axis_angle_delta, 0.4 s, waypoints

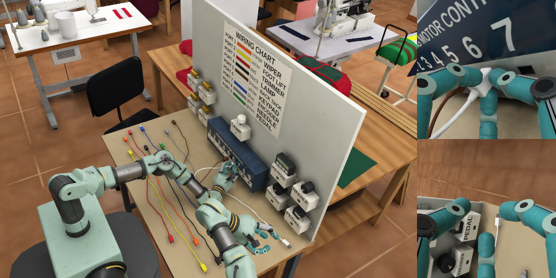R 534 -257 285, 70 -37 -62, -55 28 -79, 33, tips 0 -26 152, 20 11 146, -20 12 146. L 728 233 70, 80 59 1, 59 -80 -4, 10, tips 0 11 146, 13 -6 142, -13 -5 142. Base. Camera 35 -682 1287, 39 63 -68, 86 -51 2

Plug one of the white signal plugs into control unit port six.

right position: 0.2 0.0 -0.1; rotation: -0.21 0.98 -0.01 0.1; gripper: 3.3; thumb: 0.0 0.0 0.0; index: 0.0 0.0 0.0; middle: 0.0 0.0 0.0
left position: 0.2 0.2 0.1; rotation: 0.11 -0.94 -0.32 0.3; gripper: 0.0; thumb: 0.0 0.1 0.0; index: -2.3 0.6 -1.3; middle: 2.4 0.5 -1.4
base: 0.0 0.0 0.0
